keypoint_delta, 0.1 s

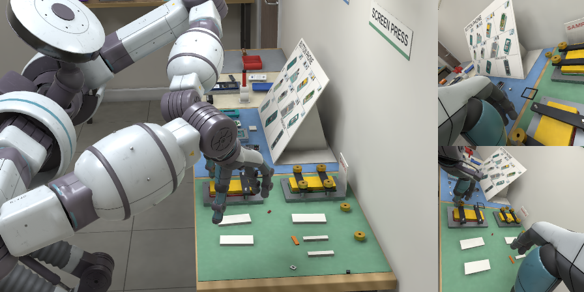R 32 673 1067, -1 100 0, 67 0 74, 119, tips 21 -14 152, 33 130 154, 9 130 154. L -16 775 1424, 3 100 4, -56 5 -83, 42, tips 26 -21 155, 34 -83 154, 9 -83 155. Camera 838, -1 45 89, 100 2 0

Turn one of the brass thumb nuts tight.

R501500501499500500499500500t500500500i500500500m500500500 L503500512504500506496500494t490492498i500500500m500500500
